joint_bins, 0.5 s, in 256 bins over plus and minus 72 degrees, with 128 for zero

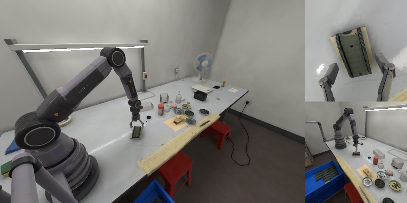R joints 1 54 114 0 12 -39, 397 -7 60, 0 0 -100, 61 -79 0, 68. Camera 49 -442 591, 66 55 -51, 64 -77 0

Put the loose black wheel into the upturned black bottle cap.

125 135 101 128 148 163 77
